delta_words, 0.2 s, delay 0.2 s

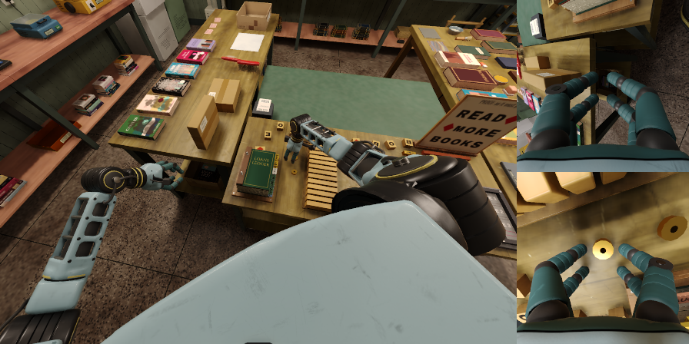R 171 723 512, 0 100 0, -45 0 -89, 42, tips 19 -29 131, 19 29 131, -19 29 131, -19 -29 131. L -300 550 304, 33 80 51, -14 57 -81, 11, tips 19 13 131, 19 -14 131, -19 -14 131, -19 14 131. Base. Head -30 60. Camera 739, 0 87 50, 100 0 0

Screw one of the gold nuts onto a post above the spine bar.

R right 0 close 13t500509500i500491500m500491500r500509500 L right 0 tipaway 0 open 1t500500500i500500500m500500500r500500500 B500500500
